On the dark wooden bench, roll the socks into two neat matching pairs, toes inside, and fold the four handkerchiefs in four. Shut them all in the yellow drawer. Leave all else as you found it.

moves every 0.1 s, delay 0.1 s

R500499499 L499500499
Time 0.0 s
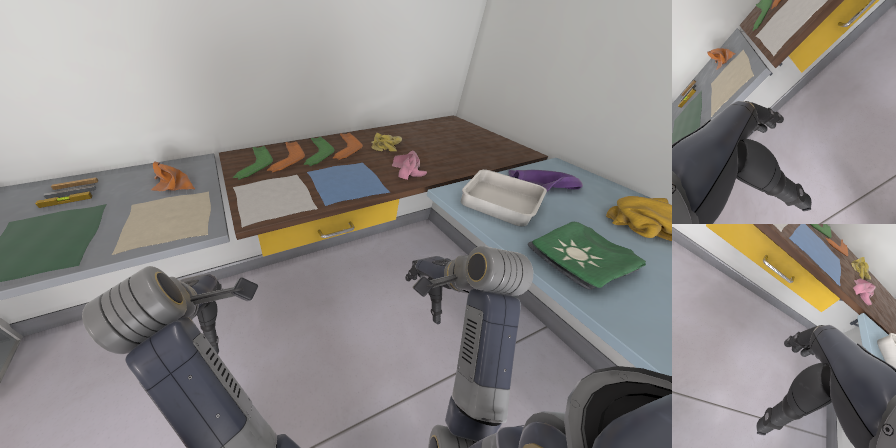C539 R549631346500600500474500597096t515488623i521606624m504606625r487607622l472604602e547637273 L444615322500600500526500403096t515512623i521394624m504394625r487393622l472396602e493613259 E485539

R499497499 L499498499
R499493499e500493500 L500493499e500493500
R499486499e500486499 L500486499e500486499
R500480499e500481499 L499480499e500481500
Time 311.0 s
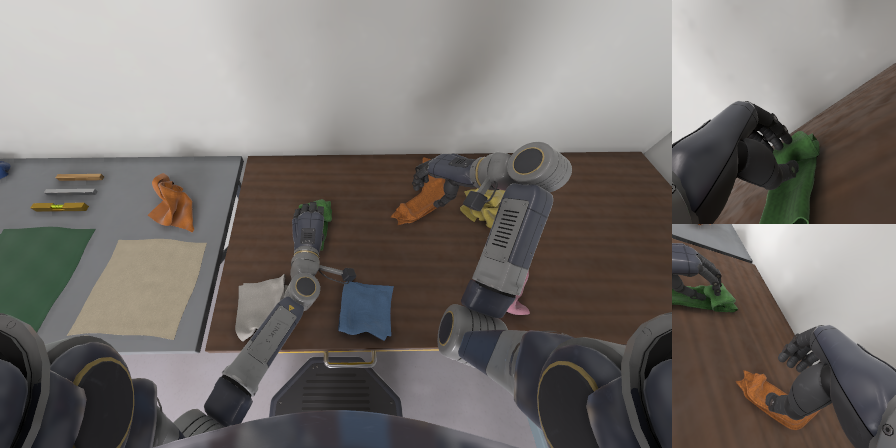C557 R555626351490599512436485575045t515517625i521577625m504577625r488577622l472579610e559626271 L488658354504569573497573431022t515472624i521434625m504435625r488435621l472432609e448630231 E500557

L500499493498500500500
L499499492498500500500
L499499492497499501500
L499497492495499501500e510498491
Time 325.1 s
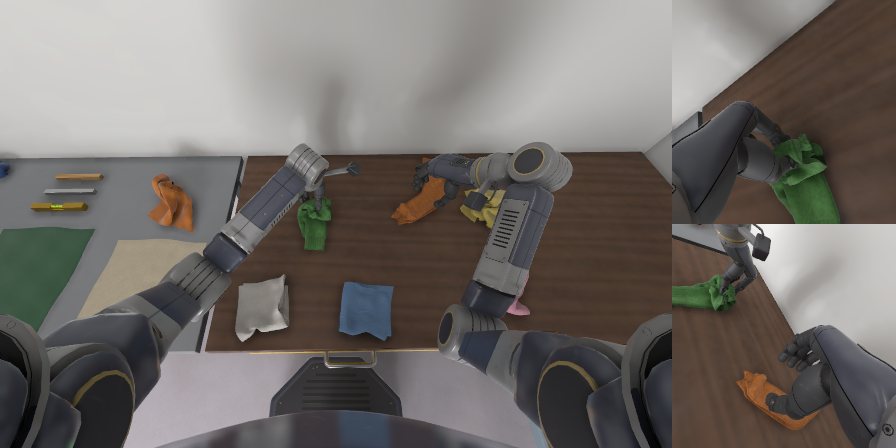C558 R555626351490599512436485575045t515517625i521577625m504577625r488577622l472579610e559626271 L488655366502599485510485402003t516466625i522448626m509448626r488453621l472451610e439615289 E500557

L499495498508500501500
L499496498508500501500
L500496498508501500500
L500495498509501500500
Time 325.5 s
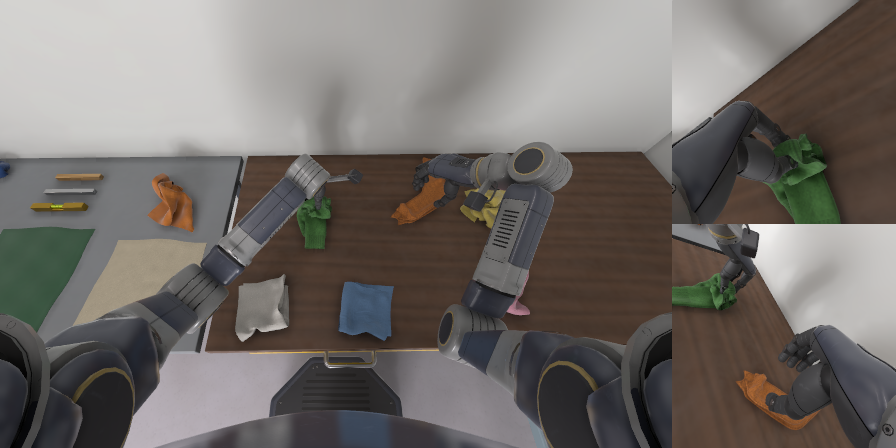C558 R555626351490599512436485575045t515517625i521577625m504577625r488577622l472579610e559626271 L488653366501600496510496401003t516466625i522448626m509448626r488453621l472451610e437618285 E500557

L500494497510501501500
L500495496510501501500
L499495497510501501500
L499496497510501501500
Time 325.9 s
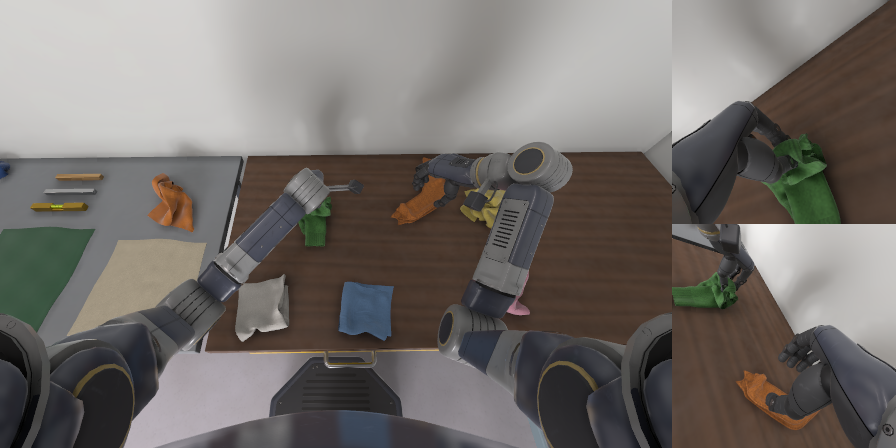C558 R555626351490599512436485575045t515517625i521577625m504577625r488577622l472579610e559626271 L488651366500599511508511401003t516466625i522448626m509448626r488453621l472451610e436622279 E500557

L499496497511501501500
L500497497511501501500
L500497497511501501500
L500498496512501501500
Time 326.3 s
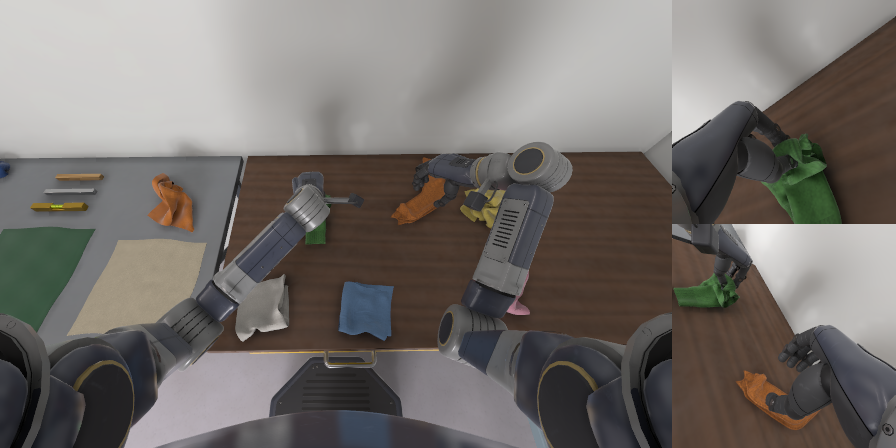C558 R555626351490599512436485575045t515517625i521577625m504577625r488577622l472579610e559626271 L488649366499596527506528404003t516465625i522447626m509448626r488453621l472451610e436625271 E500557

L500499496512502501500
L499499496512501501500
L499500496512501501500
L499501496512501500500
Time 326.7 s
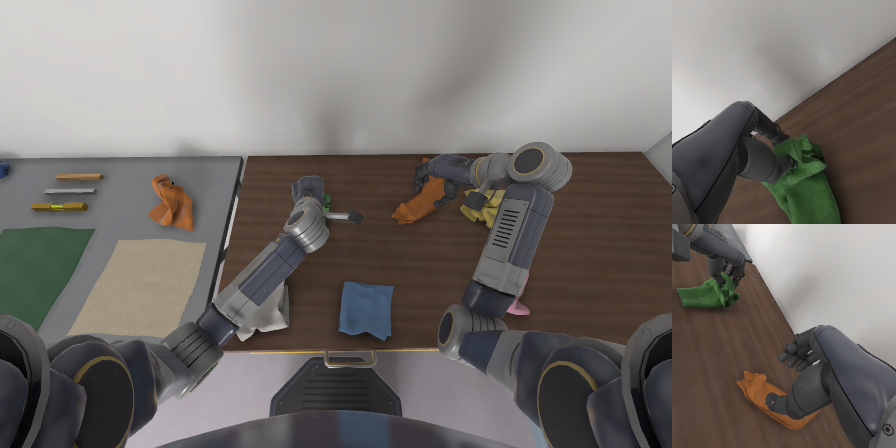C558 R555626351490599512436485575045t515517625i521577625m504577625r488577622l472579610e559626271 L488649365498590544504544411003t516465625i522447626m509447626r488453621l472451610e437629261 E500557

L499502495512501500500
L500502495512502500500
L500502495512502501500
L499502494512501501500
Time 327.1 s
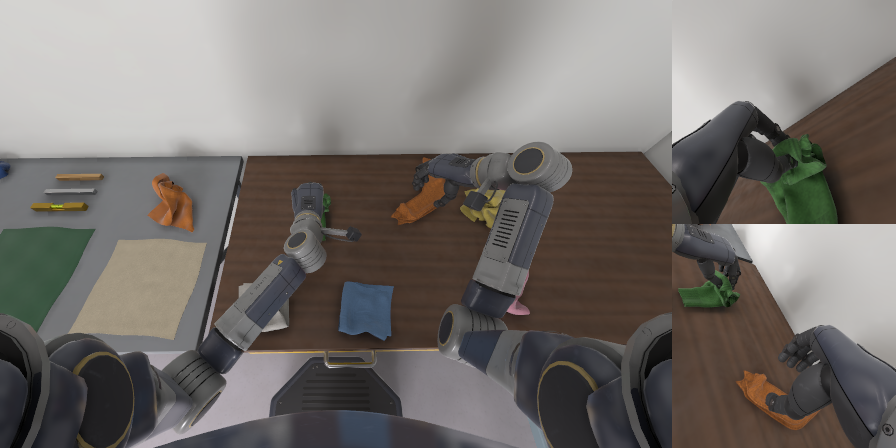C557 R555626351490599512436485575045t515517625i521577625m504577625r488577622l472579610e559626271 L488650364499580560502560420003t516465625i522447626m509447627r488453621l472451610e440631250 E500557

L499502494513501500500
L499502494512501500500
L499502493511501501500
L499502493510501501500
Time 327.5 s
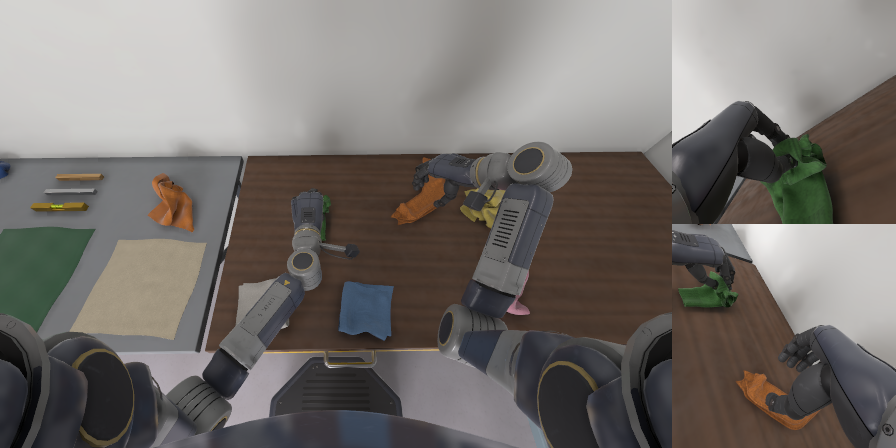C557 R555626351490599512436485575045t515517625i521577625m504577625r488577622l472579610e559626271 L488650362499569573501573431003t516465625i522447627m509447627r488453621l472451610e444631241 E500557

L500502493508501500500
L499502492506500500500
L498502491504500500500
L499503489503500500500
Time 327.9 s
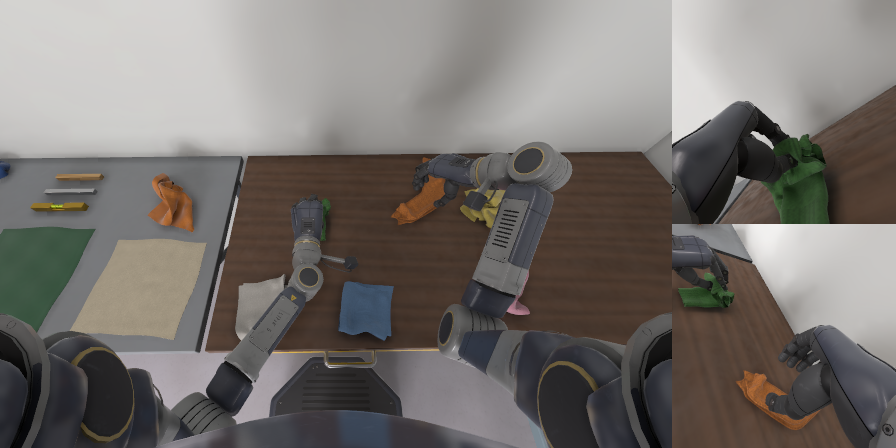C557 R555626351490599512436485575045t515517625i521577625m504577625r488577622l472579610e559626271 L488652359500562578500578438003t516465625i522447627m509447627r488453621l472451610e447631236 E500557

L499503488503500500500e510498486
L499503488
L500503489502500500500
L500503490502500500500
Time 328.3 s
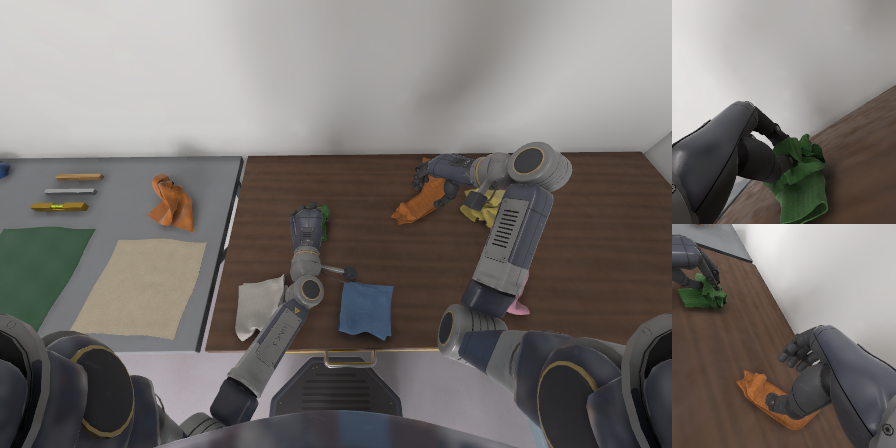C557 R555626351490599512436485575045t515517625i521577625m504577625r488577622l472579610e559626271 L487653354500560580500580440003t516465625i522447627m509447627r488453621l472451610e451630230 E500557

L499503491
L498503491
L499502492500500500500
L499501492
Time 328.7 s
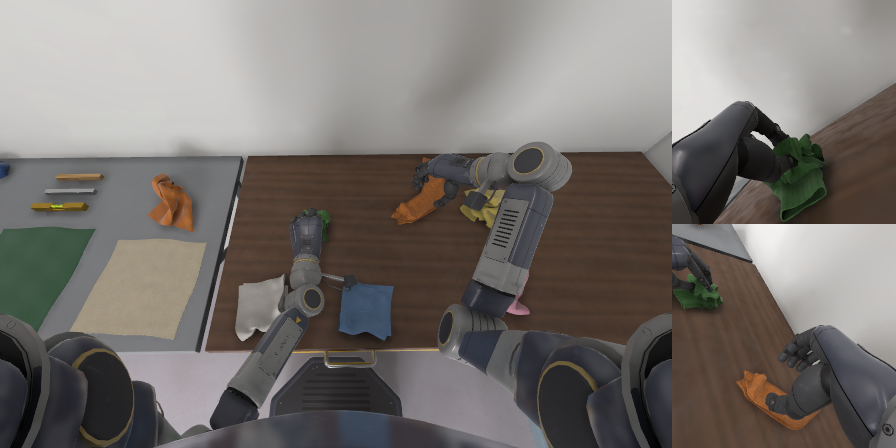C557 R555626351490599512436485575045t515517625i521577625m504577625r488577622l472579610e559626271 L487655351500559581500581441003t516465625i522447627m509447627r488453621l472451610e452629226 E500557

L499501493499500500500
L500501493
L499502494499500500500
L499502494
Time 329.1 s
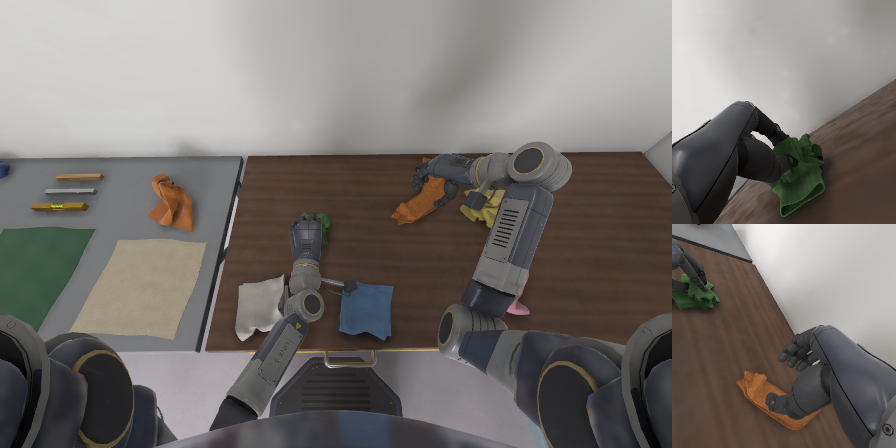C557 R555626351490599512436485575045t515517625i521577625m504577625r488577622l472579610e559626271 L487655348500560580500580440003t516465625i522447627m509447627r488453621l472451610e453628223 E500557

L500501494499500500500
L500500494
L499501494
L499501495500500500500
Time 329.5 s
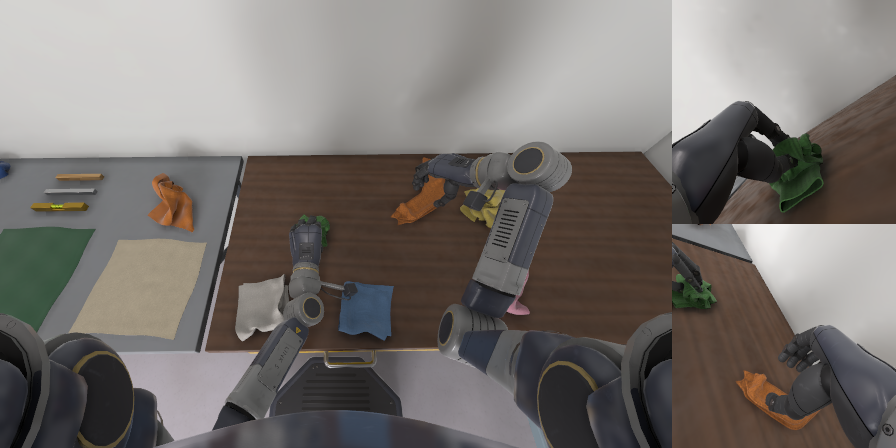C557 R555626351490599512436485575045t515517625i521577625m504577625r488577622l472579610e559626271 L487656346500561579500579439003t516465625i522447627m509447627r488453621l472451610e453628221 E500557

L499501495499500500500
L499501495
L499501495
hold
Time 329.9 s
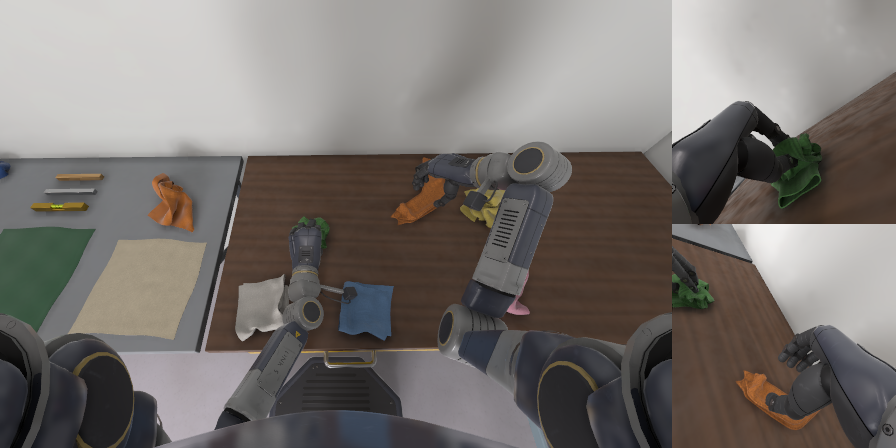C557 R555626351490599512436485575045t515517625i521577625m504577625r488577622l472579610e559626271 L487657344500562578500578438003t516465625i522447627m509447627r488453621l472451610e454627219 E500557

L500499499500500500500
hold
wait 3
L499500498
L499500497
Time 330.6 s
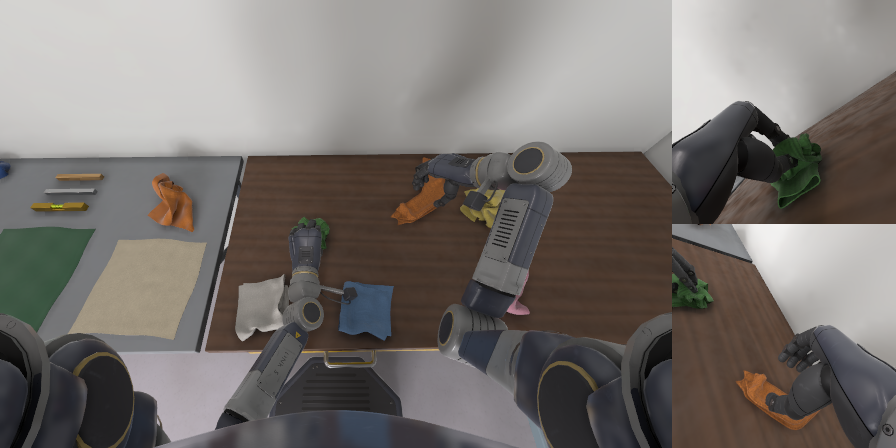C557 R555626351490599512436485575045t515517625i521577625m504577625r488577622l472579610e559626271 L487657344500562578500578438003t516465625i522447627m509447627r488453621l472451610e454627219 E500557

L500500495499500500500
L500499495
L499499495499500499500e505498495
L499500496
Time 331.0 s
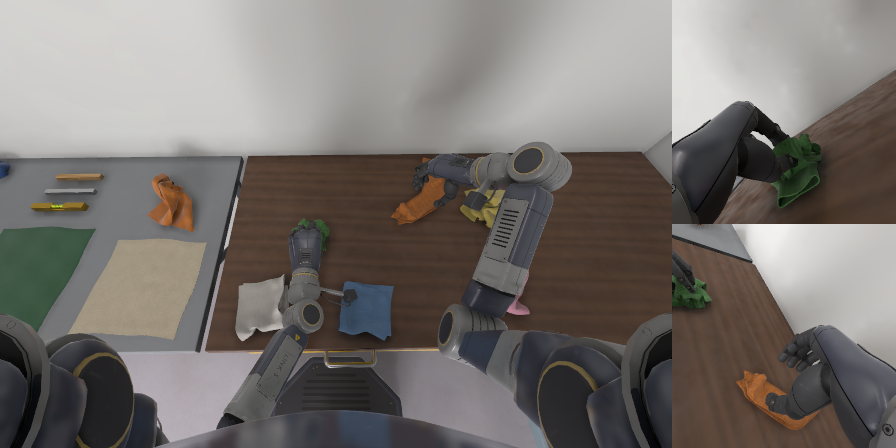C557 R555626351490599512436485575045t515517625i521577625m504577625r488577622l472579610e559626271 L487657343500563577500577437003t516465625i522447627m509447627r488453621l472451610e455626217 E500557

hold
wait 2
Lt504459478i497525488
Lt502469486i498519492m496509495r499495501l499495500
L499500499499500501500t500491496i499501498m496498498r499486501l499488501
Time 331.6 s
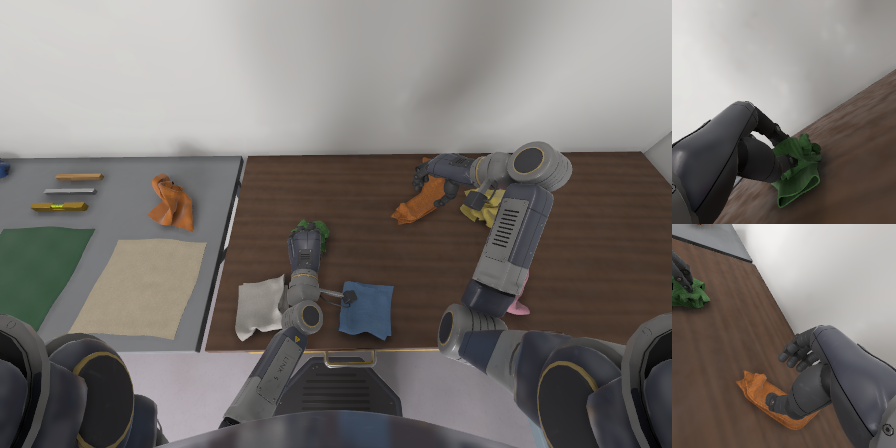C557 R555626351490599512436485575045t515517625i521577625m504577625r488577622l472579610e559626271 L487657342500564577500577436003t516465625i521446627m509447627r488453621l472451610e455626217 E500557

L499500498t499506499i501489500m497489499r500483500l500483500
L500499498499499500500t500509500i503489499m498487499r501489500
Lt500510500i502488498m498489499r501492500l501494499
L500499499499500500500t500505501i501495499m499495500r500496500l501496499
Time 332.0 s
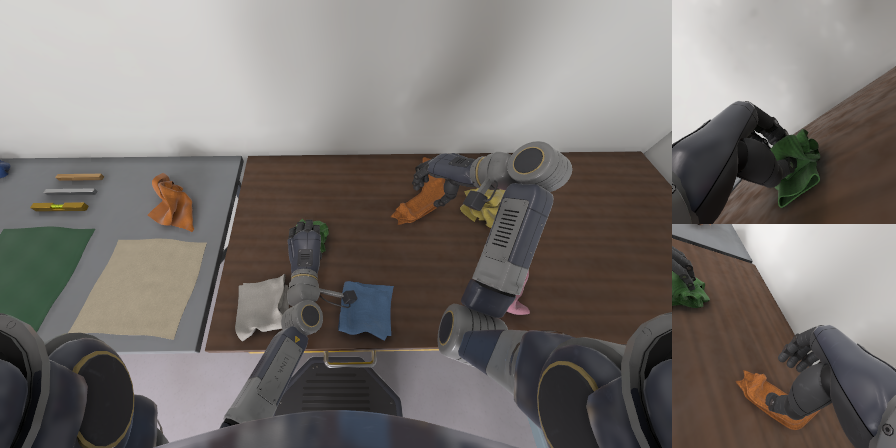C557 R555626351490599512436485575045t515517625i521577625m504577625r488577622l472579610e559626271 L487657342499565576500576435020t515471624i521436626m504435625r488437622l472434610e456625216 E500557

L499499499t500501500i500499500m500499500
L499499498499500500500m500502500l500498500
hold
L499500499m500501500
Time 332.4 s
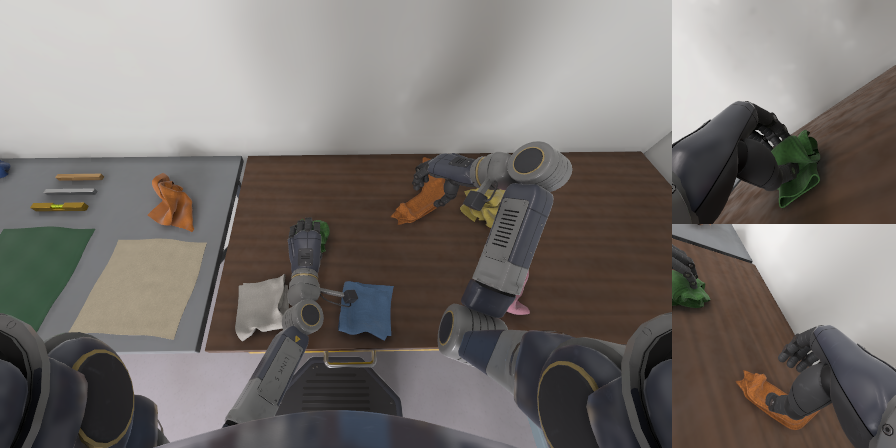C557 R555626351490599512436485575045t515517625i521577625m504577625r488577622l472579610e559626271 L486657341499566575500575434025t515473624i521433625m504433625r487433622l472431609e457625215 E500557

hold
hold
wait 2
Le491502503
Le485504505
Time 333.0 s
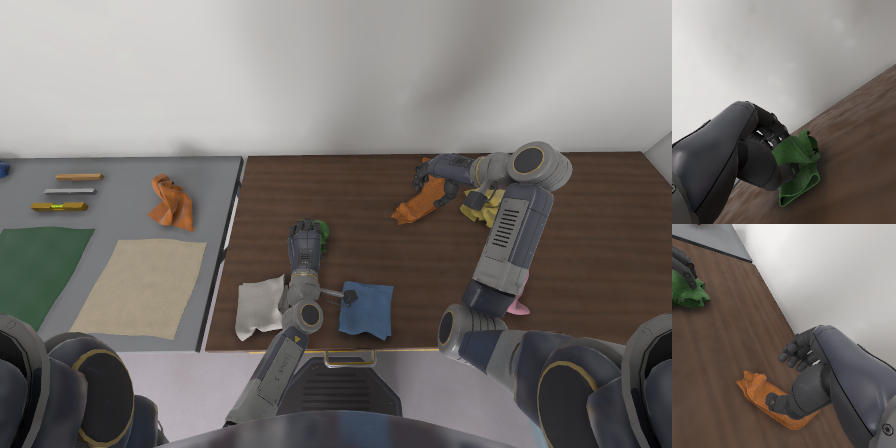C557 R556626351490599512436485575045t515517625i521577625m504577625r488577622l472579610e559626271 L486657341499566575500575434024t515473624i521433625m504434625r487433622l472431609e456625216 E500557

Le485504506
Le486503506
Le486503507
Le487503507
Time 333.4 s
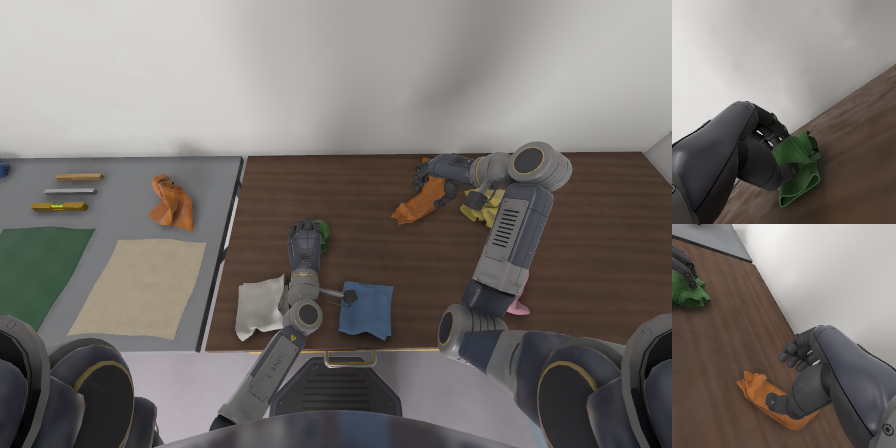C557 R555626351490599512436485575045t515517625i521577625m504577625r488577622l472579610e559626271 L486657341499566575500575434024t515473624i521433625m504434625r487433622l472431609e449627219 E500557

Le487503507
Le488502506
L500499497
L499499496499500500500
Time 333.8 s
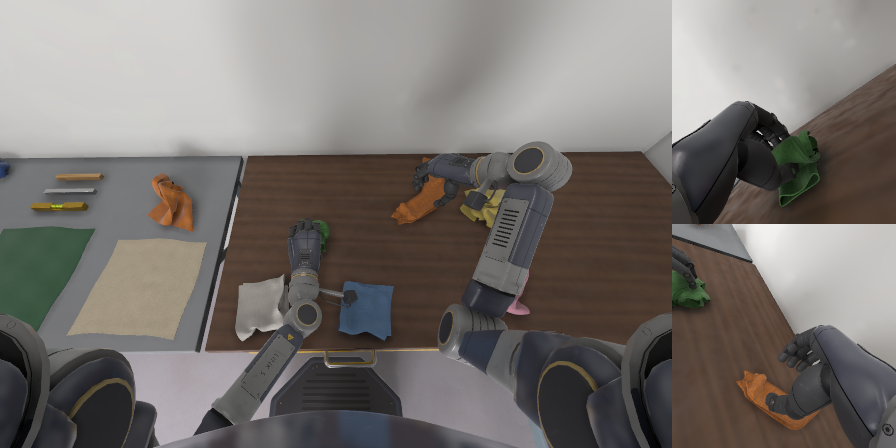C557 R555626351490599512436485575045t515517625i521577625m504577625r488577622l472579610e559626271 L487657341499566575500575434024t515473624i521433625m504434625r487433622l472431609e445628221 E500557

L499499494
L500499494499500500500
L500500493499500500500
L499500493499500500500
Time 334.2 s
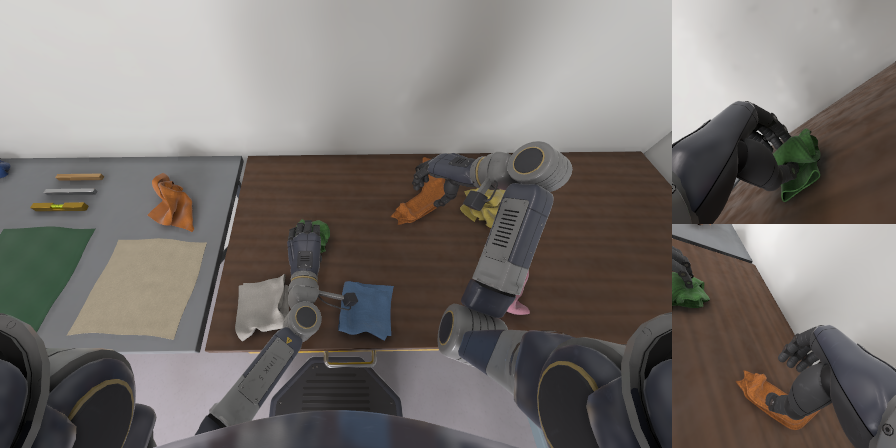C557 R555626351490599512436485575045t515517625i521577625m504577625r488577622l472579610e559626271 L486657339499568574500574432024t515473624i521433625m504434625r487433622l472431609e445627218 E500557

L499499493498500500500
L500499493
L500499493498500499500
L500498493498501499500
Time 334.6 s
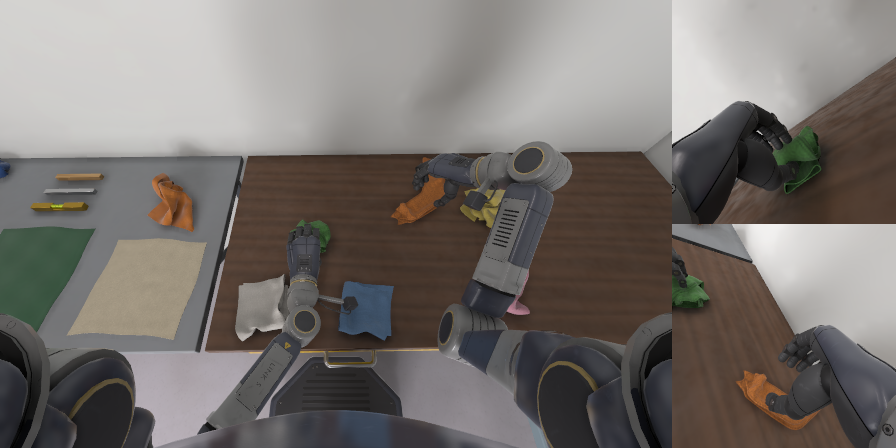C557 R555626351490599512436485575045t515517625i521577625m504577625r488577622l472579610e559626271 L486657336500570572501572430024t515473624i521433625m504434625r487433622l472431609e445626216 E500557

L499498493496500500500
L499497493494500500500
L500491495493500500500
L500486495492500500500
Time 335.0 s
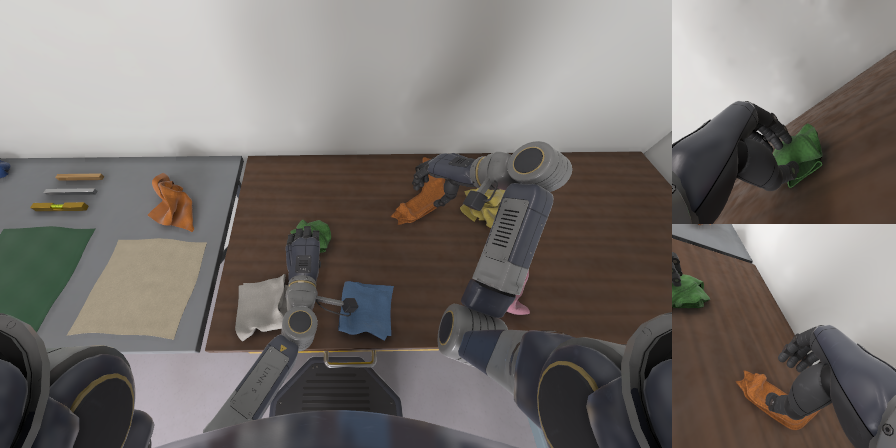C557 R555626351490599512436485575045t515517625i521577625m504577625r488577622l472579610e559626271 L486655333500575566500566425024t515473624i521433625m504434625r487433622l472431609e448624212 E500557

L500483496492500500500
L499482498491500500500
L497483501489501501500
L496485503488504501500
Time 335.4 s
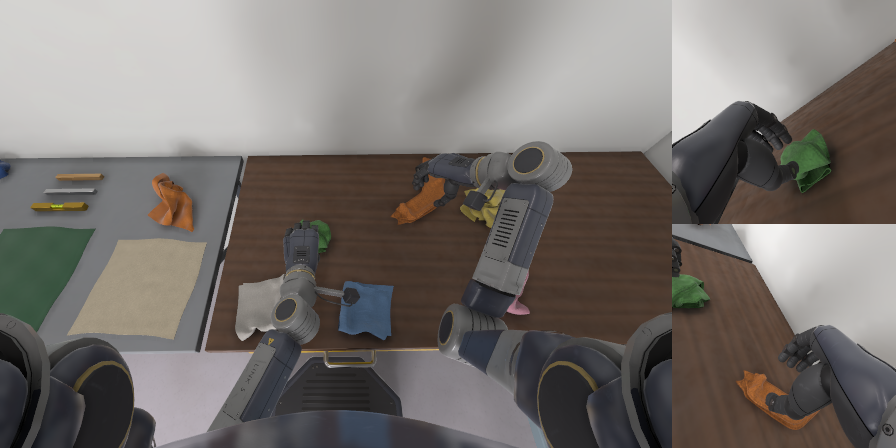C557 R555626351490599512436485575045t515517625i521577625m504577625r488577622l472579610e559626271 L486648333500584554500554416024t515473624i521433625m504434625r487433622l472431609e452624211 E500557

L496486504487505501500
L494486506487505501500
L492487507487505501500
L492488508488505501500
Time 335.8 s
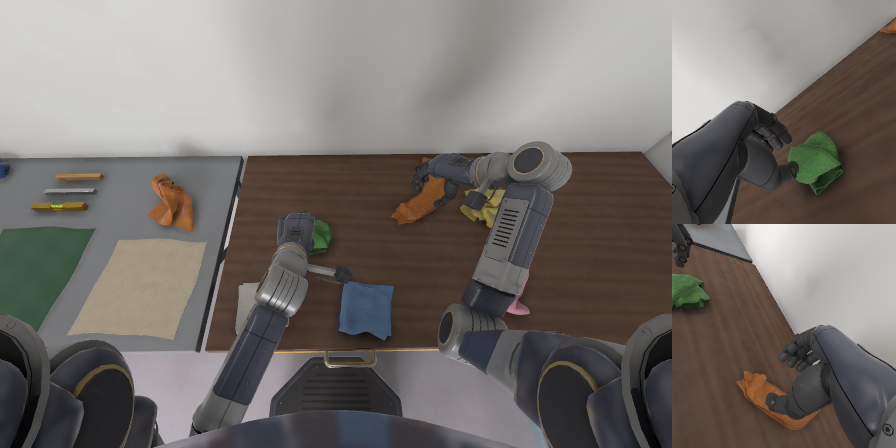C557 R555626351490599512436485575045t515517625i521577625m504577625r488577622l472579610e559626271 L483642335502593537493537407024t515473624i521433625m504434625r487433622l472431609e448629224 E500557

L491489510489504501500
L490490511490504501500
L490491510491504501500
L489491510491503501500
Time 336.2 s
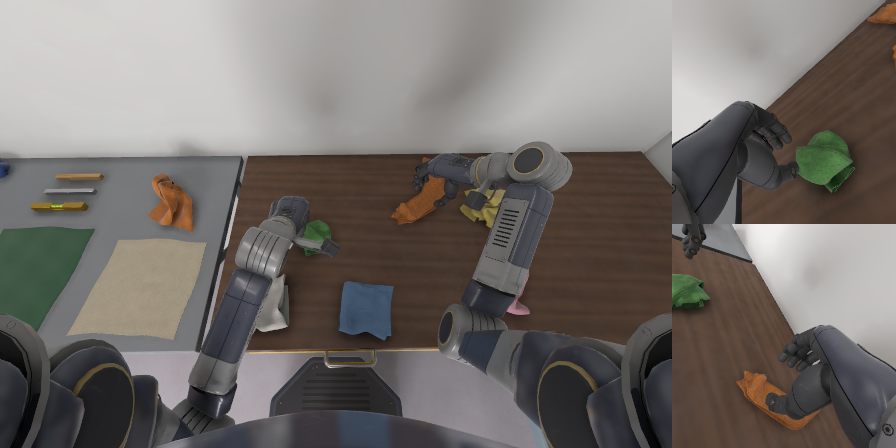C557 R555626351490599512436485575045t515517625i521577625m504577625r488577622l472579610e559626271 L479638339502597522486522404024t515473624i521433625m504434625r487433622l472431609e446631240 E500557

L490492510492502500500
L491493509493502500500
L491494508494502500500
L492494508495502501500
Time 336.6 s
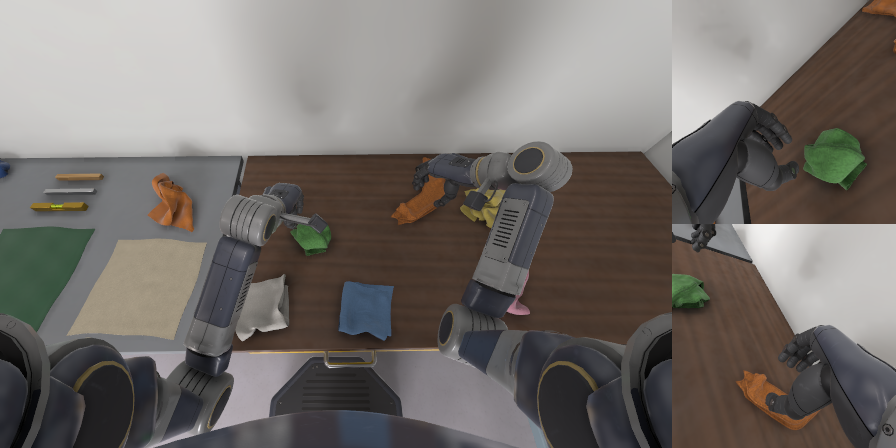C557 R555626351490599512436485575045t515517625i521577625m504577625r488577622l472579610e559626271 L475635343502599511483511402024t515473624i521433625m504434625r487433622l472431609e443631253 E500557

L493495508496501501500
L493495507496501500500
L495497504497501500500
hold
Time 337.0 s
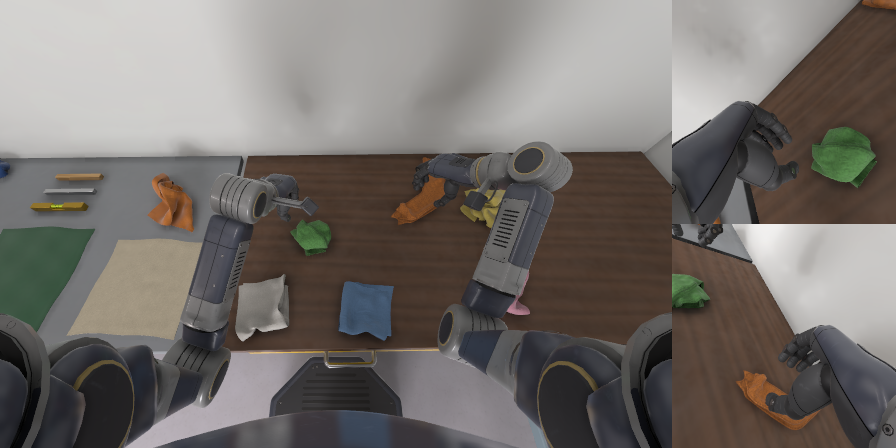C557 R555626351490599512436485575045t515517625i521577625m504577625r488577622l472579610e559626271 L473634346501600505481505402024t515473624i521433625m504434625r487433622l472431609e441629260 E500557

hold
hold
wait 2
L501500499
hold
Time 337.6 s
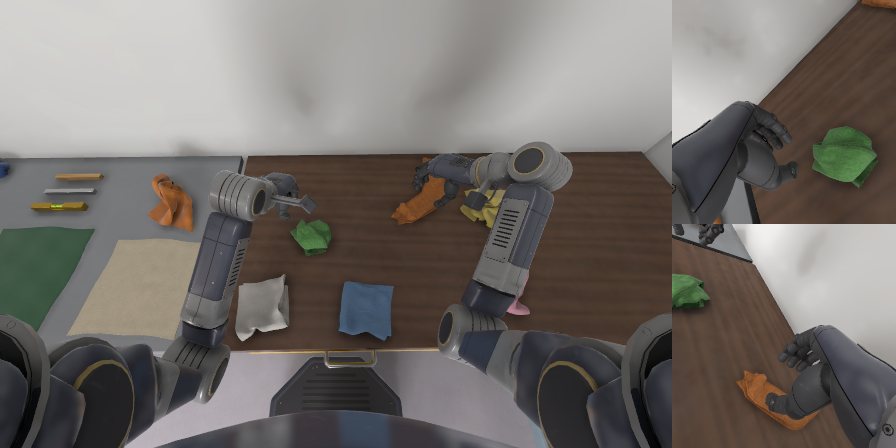C557 R555626351490599512436485575045t515517625i521577625m504577625r488577622l472579610e559626271 L473634346501600505481505402024t515473624i521433625m504434625r487433622l472431609e441629260 E500557

hold
hold
R495500498500501500500t500493500i500507500m500508500r500508500l500508500 L498498499
R491500498499502500500t500484500i500516500m500516500r500516500l501512499 L497497499500501500500
R488500498499503499500t500477500i500523500m500522500r500518500l501517496 L496496499501502500500
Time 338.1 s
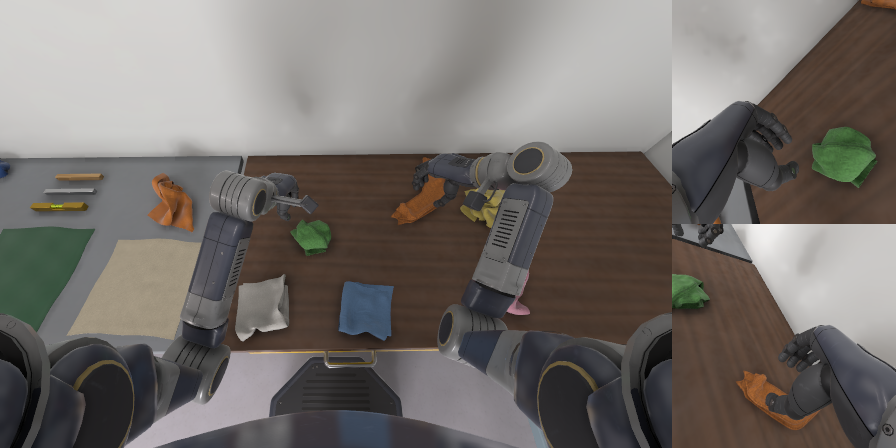C557 R554626351490599511437485576053t515513625i521581626m504581625r488581622l472584610e558626270 L473633346501600505480505402024t515473624i521433625m504434625r487433622l472431609e441629261 E500557

R487500497500503499500t500478498i500518500m500522500r500522500l501514495 L496496499
R487500497500503500500l499512495 L495496499500501500500
R486500497499503500500i500505499l499507496 L495496499500502500500
R484501497499504500500 L494496499501502500500
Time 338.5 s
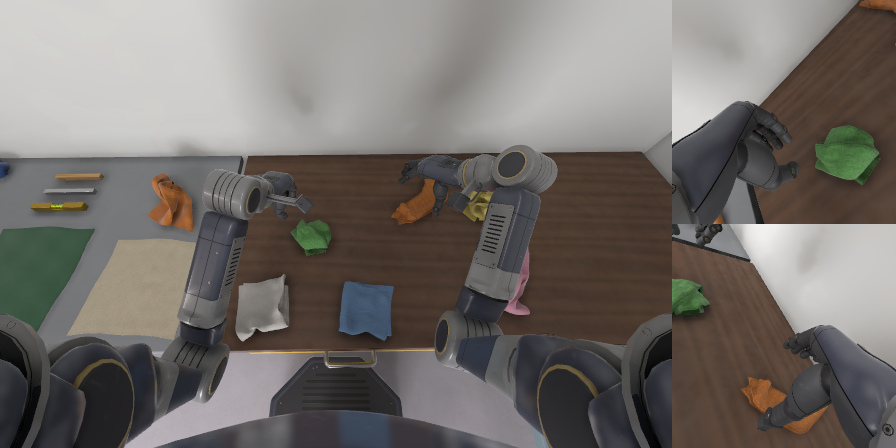C557 R549626350492599511440486579096t515489623i521601626m504606625r487606622l472601604e556627268 L471632346501600505478506403024t515473624i521433625m504434625r487433622l472431609e440629261 E500557

R482501497499505499500 L493495499501502500500
R481501497499505499500 L492495499501503499500
R479501497499505499500i500501500 L491495499
R477503496499505500500 L491495499500503500500
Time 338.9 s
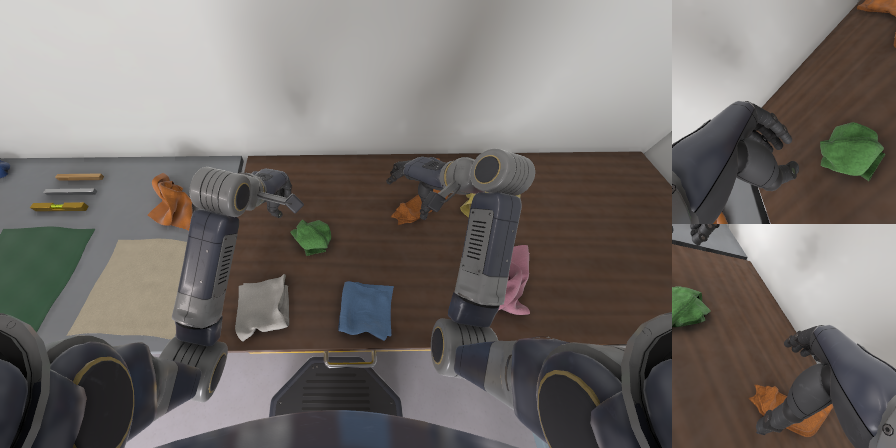C557 R541627349493599510446488584096t515488623i521605624m504606625r487607622l473601604e554628265 L468630346502600507474507404024t515473624i521433625m504434625r487433622l472431609e440629261 E500557

R476503496499506500500 L490494499501503500500
R475504496499506499500 L488495499501503500500
R473505496499507499500 L488495498501504500500
R472505496498507499500 L487495499501504500500
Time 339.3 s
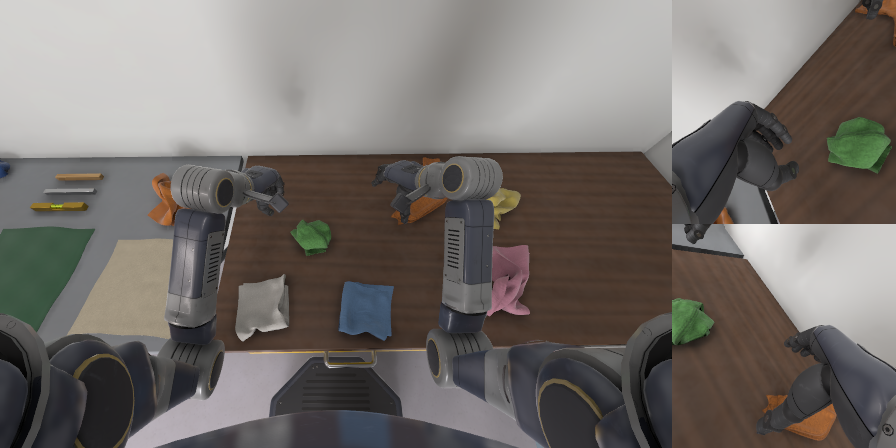C557 R530629348495600508454491588096t515488623i521605624m504606625r487607622l473601604e552629262 L463628346502600508470508405024t515473624i521433625m504434625r487433622l472431609e439629261 E500557

R472505496498507499500 L486496499501503500500
R472506496499507499500 L485497499500503500500
R471507496499507499500 L485497498501504499500
R472507496498507500500 L484498499501504499500
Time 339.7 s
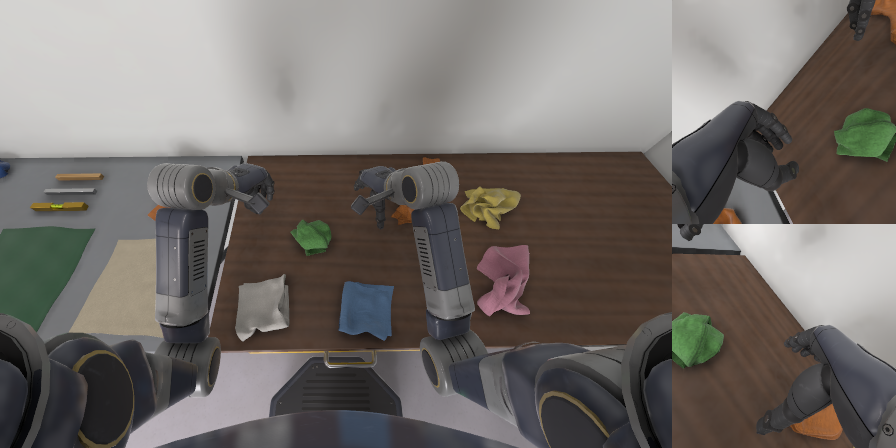C557 R518632347498600506464494593096t515488623i521605624m504606625r487607622l473601604e550629262 L457626346503600508465509407024t515473624i521433625m504434625r487433622l472431609e437629261 E500557

R473506496498507500500 L484499499501505500500
R473507496499507499500 L484499500501507500500
R475508496499507499500 L484499501501507499500
R476509496499506500500 L484499501501507499500
